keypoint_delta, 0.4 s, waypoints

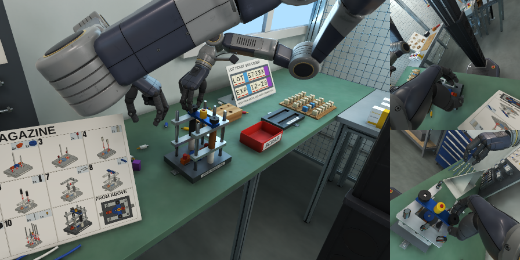R 17 406 827, 0 100 -1, -65 -1 -76, 32, tips 14 24 124, 24 71 126, 6 71 125, -10 43 57, -22 42 52. L -111 337 604, 0 100 0, -100 0 8, 39, tips 15 -20 124, 24 -74 125, 6 -74 125, -10 -40 66, -22 -39 60. Base. Camera 608, 3 52 86, 100 -5 0

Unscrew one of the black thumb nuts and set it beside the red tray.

R499500499522500461477500541t501498500i500502500m500502500r500497506l501498505 L499500499495501501504501500t500500500i500500500m500500500r500500500l500500500 B500500500
